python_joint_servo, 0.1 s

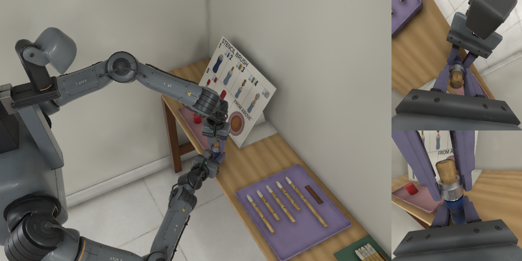R joints 42 16 -71 79 8 -21 -133, 643 99 37, 77 59 -26, 61 -79 0, 33. L joints 107 -1 -137 56 -57 39 -157, 635 93 95, 0 0 -100, -78 63 0, 35. Torso joints 315. Base. Camera 299 -761 1160, 20 66 -73, 94 -34 -6
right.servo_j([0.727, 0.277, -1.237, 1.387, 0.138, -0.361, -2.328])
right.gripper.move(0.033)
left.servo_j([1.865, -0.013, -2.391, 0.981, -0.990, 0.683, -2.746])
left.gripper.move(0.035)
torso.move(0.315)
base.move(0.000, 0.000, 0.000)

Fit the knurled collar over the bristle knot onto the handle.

right.servo_j([0.727, 0.277, -1.237, 1.387, 0.136, -0.361, -2.326])
right.gripper.move(0.000)
left.servo_j([1.869, -0.016, -2.409, 0.988, -0.967, 0.691, -2.799])
left.gripper.move(0.050)
